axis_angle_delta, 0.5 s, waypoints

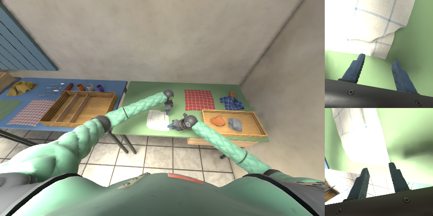R 555 -73 862, 20 59 -78, -4 -79 -61, 40. L 726 -47 857, 0 -1 -100, 100 -7 0, 55. Base. Head 0 52. Camera 137 -3 1667, 61 0 -79, 0 -100 0

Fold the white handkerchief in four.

right position: 0.4 2.0 0.9; rotation: -0.92 0.38 0.05 7.7; gripper: 4.3
left position: 0.5 1.4 0.9; rotation: 0.01 0.00 -1.00 18.2; gripper: 5.0
base: 0.0 0.0 0.0
head: 0.1 0.0
